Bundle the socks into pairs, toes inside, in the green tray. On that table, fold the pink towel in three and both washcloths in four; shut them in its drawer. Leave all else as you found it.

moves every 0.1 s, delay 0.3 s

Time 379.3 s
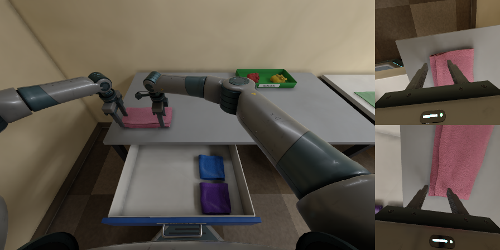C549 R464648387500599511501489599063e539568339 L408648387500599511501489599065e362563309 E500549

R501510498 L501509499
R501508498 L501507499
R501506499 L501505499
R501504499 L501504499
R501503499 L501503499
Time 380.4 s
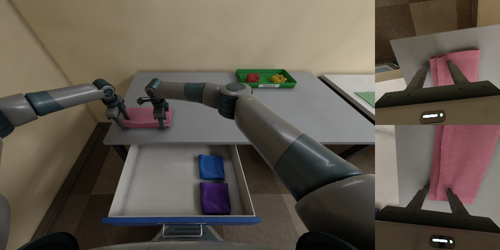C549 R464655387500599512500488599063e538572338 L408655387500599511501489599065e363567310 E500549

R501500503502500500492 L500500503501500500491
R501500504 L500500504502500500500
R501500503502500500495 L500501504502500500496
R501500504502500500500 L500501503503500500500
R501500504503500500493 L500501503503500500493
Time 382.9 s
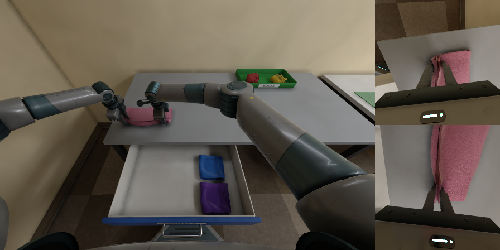C549 R464655392500596527501473596015e540571339 L408655392500596527501473596023e360568306 E500549

R501500500501500500492 L501500499500500500493
R501500500501500500492 L501500499500500500493
R501500499501500500493 L500500499500500500494
R501500499500500500495 L500501499500500500494e502499502
R501500499500500500495 L500501499500500500495e502499502
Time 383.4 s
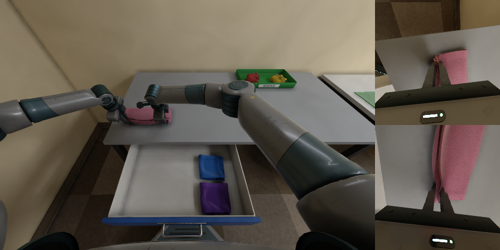C549 R464655393500595531501469595010e541571339 L408655393500595531501469595011e359568305 E500549

R501500499500500500495 L500501499500500500495e502500502
L500501499500500500495e503500504
Le501501501
hold
hold
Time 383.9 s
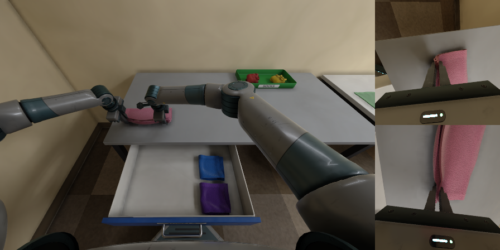C549 R464655393500595531501469595010e541571339 L408655393501595532501468595010e359568305 E500549

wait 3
R501494500 L500494500500500501500
R501487501501500500500 L500488501501500501500
R501481502502500500500 L500482502
R501478502 L501478502502500500500
R501476501502500500500 L501476501
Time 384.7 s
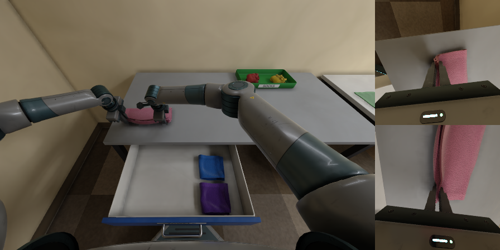C549 R464654393500595531501469595010e541570339 L408654393500595532501468595010e359567305 E500549

R501474500502500500500 L501474500502500500500
R502473499503500500500 L501473500502500500500
R503472499503500500500 L503471500503500500500
R504470500503500500500 L504470499
R505469499503500500500 L505468499503500500500
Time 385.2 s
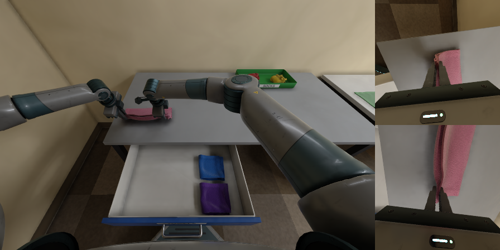C549 R465645394500594533501467594009e543564340 L408646394500594533501467594010e357564304 E500549

R506468499 L506468499
R507469498503500500500 L506469499503500500500e499487500
R508471497 L508471497
R509473494 L509473494
R511475489 L511475489
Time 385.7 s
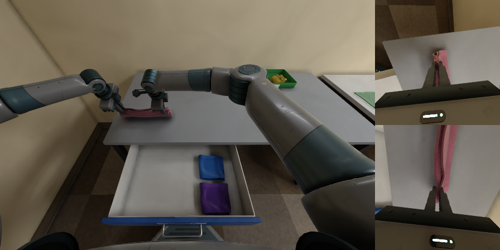C549 R466633394501593536501464593009e546557341 L409633394500593536501464593010e356559303 E500549

R512476484 L513476484
R514478479 L514477479
R515479478 L514479477
R511485483 L511485483
R507492490
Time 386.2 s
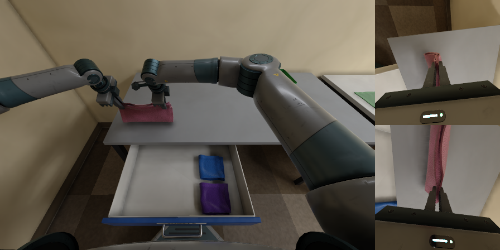C549 R470622390500593538501462593009e552550342 L413623390501593537501463593010e355554302 E500549

hold
L501499499
R501499500
hold
hold
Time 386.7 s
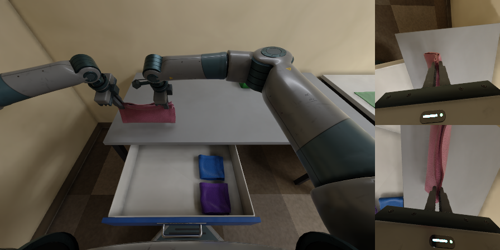C549 R473618385501593537501463593009e556548342 L416618385500593537501463593010e354553301 E500549

hold
hold
hold
hold
R501498499
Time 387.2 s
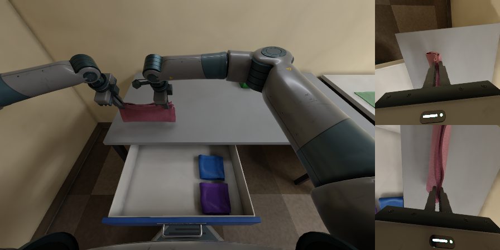C549 R473618385501593537501463593009e556548342 L416618385501593537501463593010e354553301 E500549

hold
hold
hold
hold
hold
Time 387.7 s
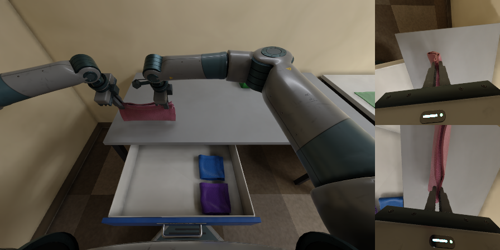C549 R473618385501593537501463593009e556548342 L416618385501593537501463593010e354553301 E500549

hold
hold
hold
hold
hold
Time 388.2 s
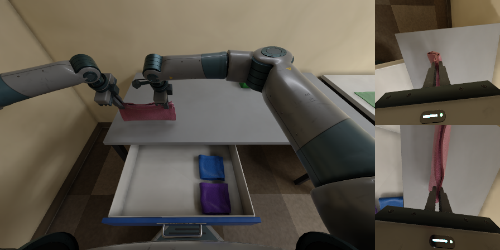C549 R473618385501593537501463593009e556548342 L416618385501593537501463593010e354553301 E500549

hold
hold
hold
hold
hold
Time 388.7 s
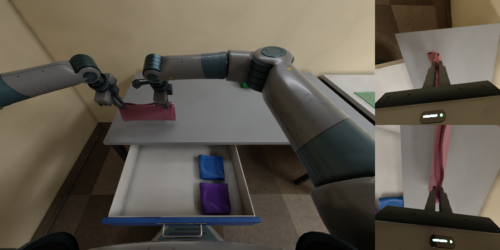C549 R473618385501593537501463593009e556548342 L416618385501593537501463593010e354553301 E500549

hold
hold
hold
hold
hold
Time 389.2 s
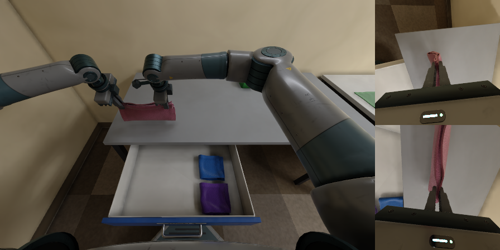C549 R473618385501593537501463593009e556548342 L416618385501593537501463593010e354553301 E500549

hold
R510499486e510497500 L509498486
R518499473500500500500e520497500 L518498473500500500500
R525498462e526496500 L524498462
R526498459499500500500e527496499 L526498459499500501500
R524499459498500500500 L524499459
R522500461 L522500461498500500500e503498502
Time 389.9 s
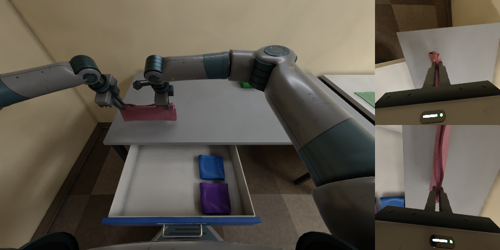C549 R476618380500593538501462593009e562546341 L420618380501593537501463593010e354553300 E500549

R520499462498500500500 L521499462
R520499462 L520499462498500500500
R520502460498500500500 L520501460498500500500
R519505459 L519504459
R518510458498500500500 L518510458498500500500
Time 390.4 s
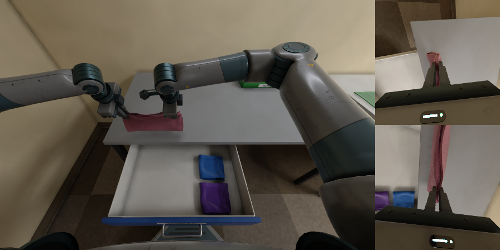C549 R485618364500593536501464593009e571545341 L429618364500594535501465594010e354552300 E500549

R517515459498500499500 L516515460498500500500
R514519465498500499500 L514519465497500500500
R511522471498500500500 L511521472
R508524480499500500500 L508524480
R506527487500500500500 L506527487500500500500
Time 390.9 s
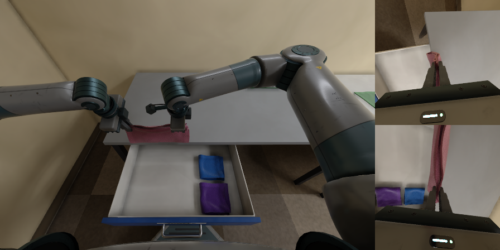C549 R492622347500594533501467594009e575548341 L436622347500594533501467594010e355555302 E500549

R504530492501500500500 L505531491501501500500
R503533494 L503533494502500500500e503518501
R502535495502500500500 L502535495502500500500
R502535497 L502535496502500500500
R501535497503500500500 L501534498503500500500
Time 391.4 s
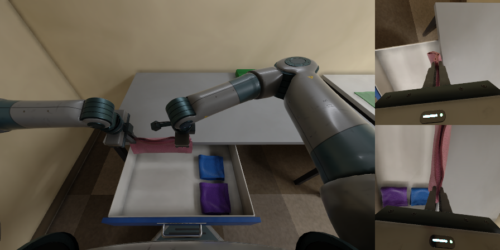C549 R495633340500595532501468595009e575557341 L438634340500595532501468595010e356562303 E500549

R501534498503500500500 L501533499
R501532499504500500500e496522498 L501532499503500500500
R501530499504500500500e497520498 L501530498503500500500
R501521499 L501521498503500500500
hold
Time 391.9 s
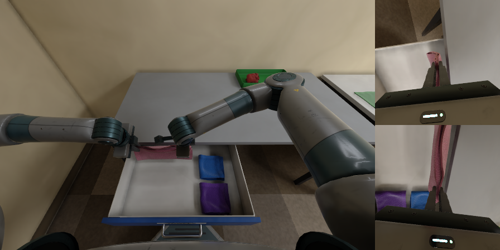C549 R495649339501594535501465594009e573568340 L439649339500594535501465594010e357571302 E500549

R501502499
hold
hold
hold
hold
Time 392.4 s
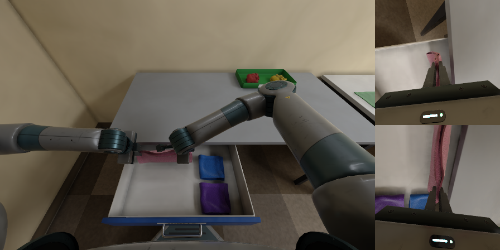C549 R495656339501593537501463593009e573572340 L439656339500593537501463593010e357575301 E500549

hold
hold
hold
hold
hold
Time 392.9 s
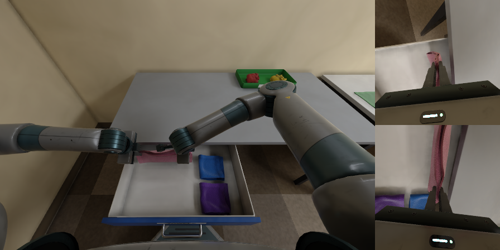C549 R495656339501593537501463593009e573572340 L439656339500593537501463593010e357575301 E500549

hold
R501505499502500501500 L501505499502500500500
R501511497503500501500 L501511497503500500500
R501515495504500500500 L501515495504500500500
R500515493504500500500 L501514493504500500500
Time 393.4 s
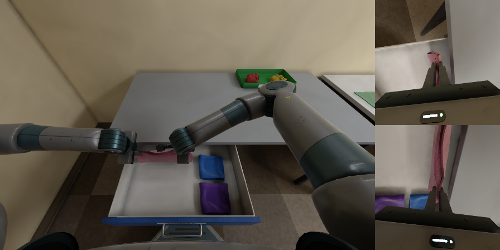C549 R495656339501593537501463593009e573572340 L439656339500593537501463593010e357575301 E500549

R500513491504500500500 L501512490504500500500
R500511488 L501511488
R501509485503500500500 L501510485503500500500
R502508482503500500500 L500509483503500500500
R501508481503500500500 L500508481
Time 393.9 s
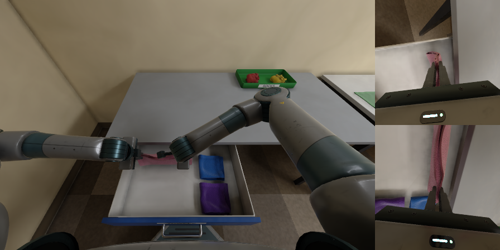C549 R495662336500591541501459591009e571578339 L439662336500591541501459591010e357581299 E500549

R501509480503500500500 L500508480503500500500
R500510481 L501509481
R501511481 L501510481
R501511482 L501511482e501508497
R501512482 L501512482e501508497
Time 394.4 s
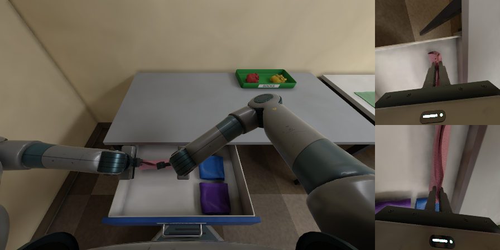C549 R495666329500590544501456590009e567584337 L439667329501590544500456590010e356586296 E500549

R501512482 L501512482e501509496
R500512483 L501512483e501511494
R501508488 L501508488e501508496
Le500504498
R501501498
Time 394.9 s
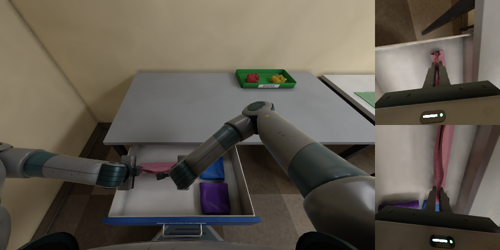C549 R495672322500590544501456590009e564591335 L439672322500590544500456590010e357590294 E500549

hold
hold
hold
hold
hold
hold
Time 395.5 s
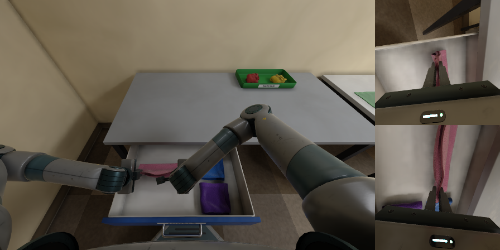C549 R495673320500590544501456590009e564592335 L439673320501590544500456590010e357591294 E500549

hold
R500506493500500500500 L500505493500500501500
R500512486499500500500e496508498 L500511486499500501500
R500517481498500500500 L500516481498500500500
R501516481498500500500 L501517481498500500500
R501515483498500500500 L501516483498500500500
R501514486498500500500 L501515485497500500500
R501514488497500501500 L501513488497500500500
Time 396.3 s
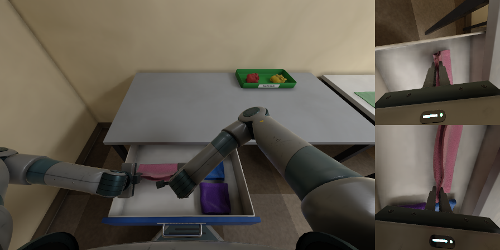C549 R495678315501591542501458591009e562596333 L438678315500591542500458591010e357594292 E500549

R501513490497500500500 L500512489497500500500
R501512491497500500500 L501512491497501500500
R500511492497499500500 L500511492497500500500
R500510493497499501500 L500511493497500500500
R501510494497500501500 L500510493496500500500
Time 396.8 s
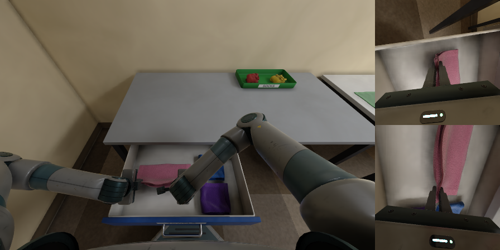C549 R495684310501593538501462593009e562600331 L438684310500593538501462593010e358597290 E500549

R501509495497500500500 L501509494
R501508496497500500500 L501507496496500500500
R500505497497500500500
hold
L501500499
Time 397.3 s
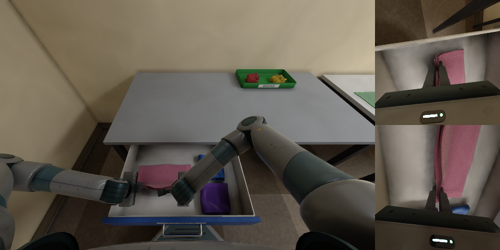C549 R495688308500594534501466594009e563603330 L438688308500594534501466594010e358599290 E500549

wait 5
L500500499
hold
hold
hold
hold
L501499499
hold
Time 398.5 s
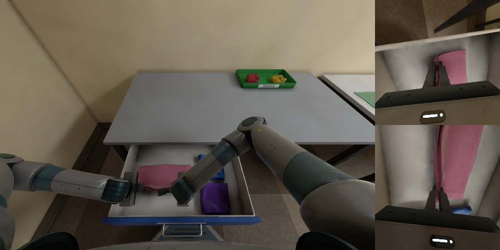C549 R495689308500594533501467594009e563603330 L438689308500595533501467595010e358598290 E500549

R501500499499500500510 L501499498499500501510
R501500497496500500500 L501500497496500500500
R501500495494500500511 L501500495494500500507
R501499494492500500500 L501499495492500500500
R501500493492500500512 L501499493492500500512
R501499493492500500500 L501499493492500500500
R500499493492500500511 L501500492492500500512
R500499492493500500500 L500499491493500500500
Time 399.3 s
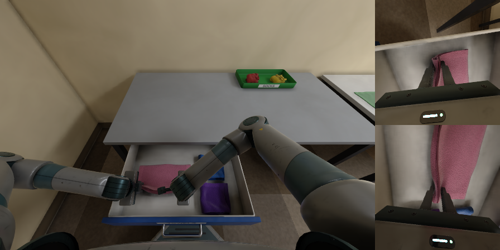C549 R495689307500596526501474596036e565602330 L438689307500597526501474597036e358597292 E500549

R501500490494500500511 L500499491494500500511
R501499489494500500500 L500499490494500500500
R501499489494500500511 L501499490494500501511
R501499491494500500500 L501498491494500501500
R501498494495500501500 L501497494495500500500
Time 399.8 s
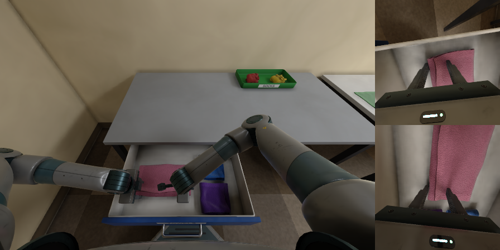C549 R495689303500599516501484599058e567601330 L438689303500599516501484599059e358595293 E500549

R501495496495500501500 L501495496495500500500
R500491499e503490505 L501491498496500500500
R500486499497500500500 L501486499497500500500
R500482500497500500503 L501482500497500500503e499486507
R501479500497500500500 L500479500497500500500
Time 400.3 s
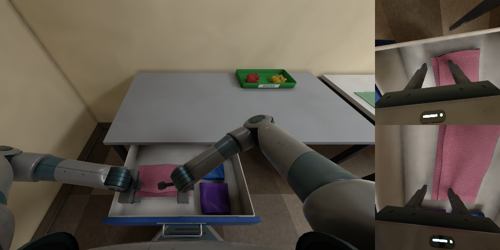C549 R495688301500600508501492600069e569600331 L438689301500600508501492600070e359593295 E500549

R501477500497500500500 L500477500497500500500
R501476501497500500500 L501475501497500500500
R501473502497500500500 L501473502497500500500
R501471504497500500500 L501470504497500501500
R501473505 L501473504
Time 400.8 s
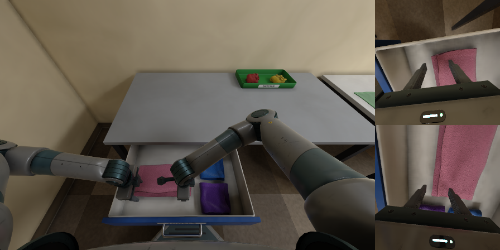C549 R495681301500600504501496600072e570594334 L438681301500600503501497600073e357588297 E500549

R501482503498500500500 L501482503
L500492501499500500500
hold
L501499499
hold
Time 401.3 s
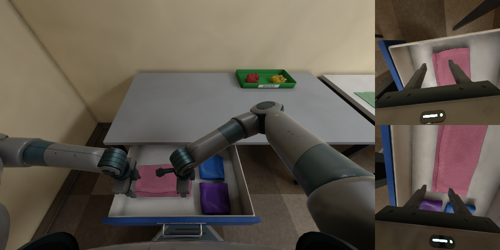C549 R495671303499600500501500600072e571588336 L438671303500600500501500600073e357582298 E500549

R501497499 L501498499500500500495
R503483501499500500500 L502487499497500500500
R505466503498500500500 L502473499494500500496
R509456506496500500500 L504464498492500500500
R513455506496499500503 L506463497491500500497
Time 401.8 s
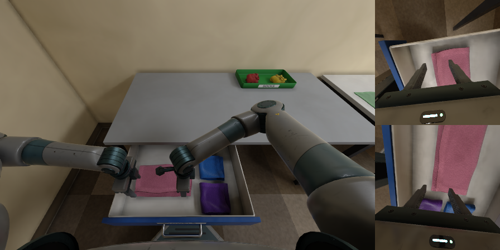C549 R495670303500600500501500600072e572587336 L438671302500600499501501600068e357582299 E500549

R520461508497496500500e523465505 L508468496490500500500e506479514
R526466509499491500504 L509474496490500500495
R535470511501487500500 L513481493491500501500
R544473511502485500503 L518486489492500501495
R553475512502485500500 L526490483493500501500
